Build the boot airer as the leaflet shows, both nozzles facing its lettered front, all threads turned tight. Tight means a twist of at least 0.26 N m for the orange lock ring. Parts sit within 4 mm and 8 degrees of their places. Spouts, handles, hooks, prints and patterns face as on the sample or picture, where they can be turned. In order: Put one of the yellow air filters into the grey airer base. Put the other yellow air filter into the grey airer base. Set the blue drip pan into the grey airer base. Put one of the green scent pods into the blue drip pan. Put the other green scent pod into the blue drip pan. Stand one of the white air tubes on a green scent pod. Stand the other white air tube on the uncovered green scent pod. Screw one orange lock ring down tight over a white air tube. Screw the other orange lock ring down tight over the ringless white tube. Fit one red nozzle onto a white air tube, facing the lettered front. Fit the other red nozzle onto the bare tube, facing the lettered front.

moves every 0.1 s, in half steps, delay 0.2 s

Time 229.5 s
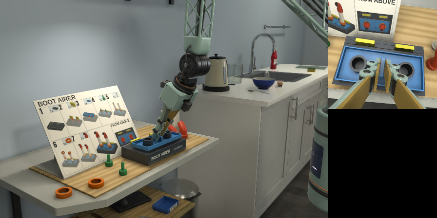C514 R495606570460586531563501578010e548416542

hold
hold
R502504500500500500516
hold
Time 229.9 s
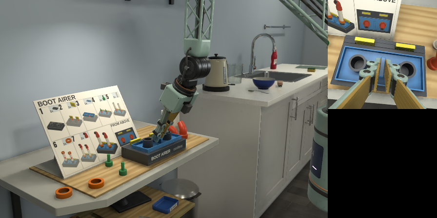C514 R495607570460586531563501578010e546418542

hold
hold
hold
hold
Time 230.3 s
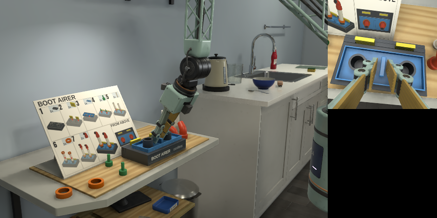C514 R495607570460586531563501578026e546418542

R504478498
R505456491
R492440475500496500500
R466442461500492500519
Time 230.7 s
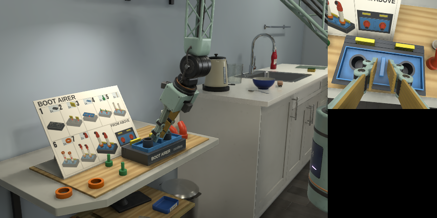C514 R495604570460586531563501578027e547416542

R441454449502488502500
R425470443502482504500
R412488440502478504500
R410494442503478506500
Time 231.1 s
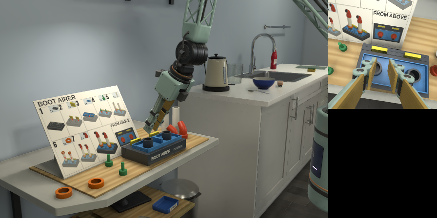C514 R487593561457585529557501582037e556408535

R409502444503476506500
R409510446501476506500
R415520453501478508500
R424528463501482508500
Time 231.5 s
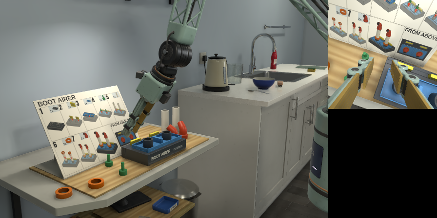C514 R467593548451584524543499590046e552411529

R444534477501488506500
R467532489498492504500
R486520497
R494508501
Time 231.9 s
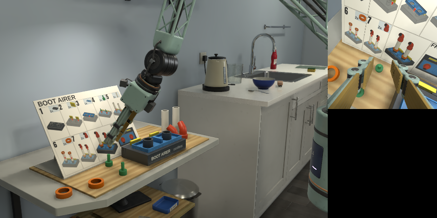C514 R453599541447583519534499594046e544419526

hold
hold
R498510502500500500484
R494520503
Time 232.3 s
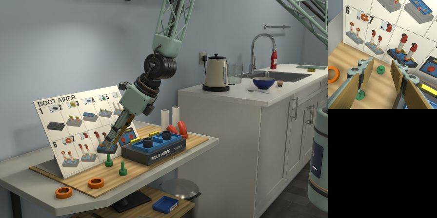C514 R452601541446582518532500595046e542422526

R488534503
R488540505500502502500
R490536505
R494526503
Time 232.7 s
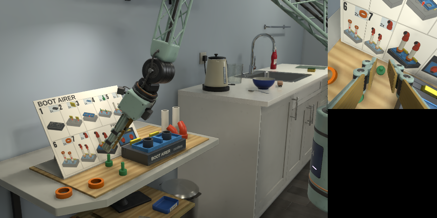C514 R451606542446582518533500595030e539425527

R496514500
R496510500
hold
hold
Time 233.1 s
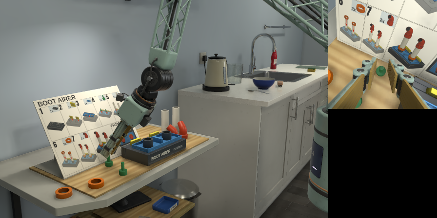C514 R449611542446582519533500594030e535431527

hold
R500500500500500500479
hold
hold
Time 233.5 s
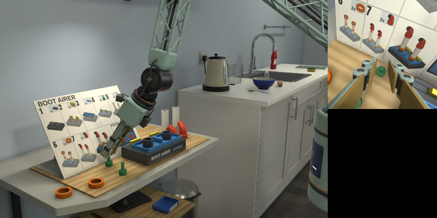C514 R449612542446582519533500594030e534431527

hold
hold
hold
hold
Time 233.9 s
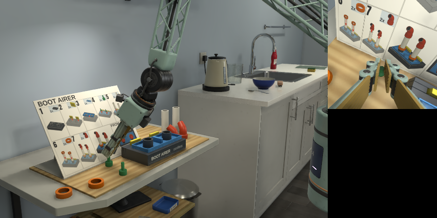C514 R449612542446582519533500594010e534431527

R500500500500500500497
hold
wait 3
R502480500
R504456502
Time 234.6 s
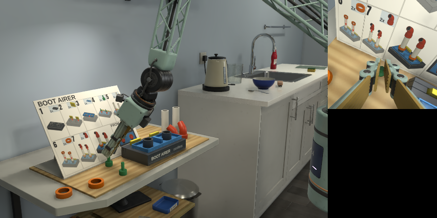C514 R449612542446582519533500594010e534431527

R515432507500504500500
R525424514500510500500
R544424520502516500500
R559430527502522498500
